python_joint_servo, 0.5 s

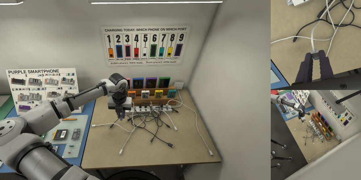R joints -65 88 95 117 -88 -88 -46, 658 53 143, -6 1 -100, -11 -99 -1, 15. Torso joints 686. Base. Head -3 44. Camera 252 -4 722, 72 -3 -69, -5 -100 0
arm.servo_j([-1.139, 1.544, 1.664, 2.046, -1.542, -1.544, -0.795])
arm.gripper.move(0.015)
torso.move(0.686)
base.move(0.000, 0.000, 0.000)
head.move(-0.047, 0.767)

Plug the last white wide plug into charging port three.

arm.servo_j([-1.117, 1.427, 1.753, 2.198, -0.825, -1.257, -1.174])
arm.gripper.move(0.000)
